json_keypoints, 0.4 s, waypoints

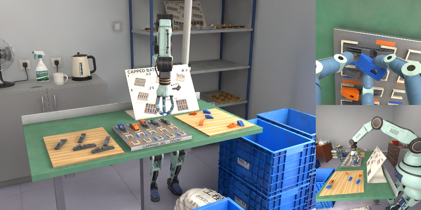R 557 -262 86, -2 0 -100, 93 -36 -2, 32, tips 0 -34 147, 17 9 146, -16 9 147. Base. Camera 1990 -950 603, -87 39 -29, 42 91 -1
{"arm": {"points": [559.3, -262.2, 205.5, 532.9, -252.5, 86.0, 581.3, -271.3, 85.1], "thumb": [0.0, -33.8, 146.7], "index": [17.4, 8.7, 146.3], "middle": [-16.5, 8.8, 146.8]}, "base": [0.0, 0.0, 0.000]}

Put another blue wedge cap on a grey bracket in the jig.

{"arm": {"points": [528.3, -315.0, 196.3, 505.8, -315.6, 77.0, 543.2, -315.4, 75.8], "thumb": [0.0, -33.5, 146.6], "index": [11.2, 7.9, 144.0], "middle": [-9.8, 8.1, 144.3]}}
